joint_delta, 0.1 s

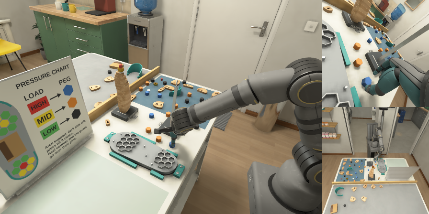R joints -9 24 -7 109 -46 49 110, 485 -84 40, 0 0 -100, 24 -97 0, 21, tips 13 16 105, 13 63 106, 5 37 62. Torso joints 514. Base. Camera 403 482 596, 20 -79 -58, -95 -29 7

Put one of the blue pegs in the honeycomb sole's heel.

R494523497484513519531501t500500500i499500500m500499500 B500500500
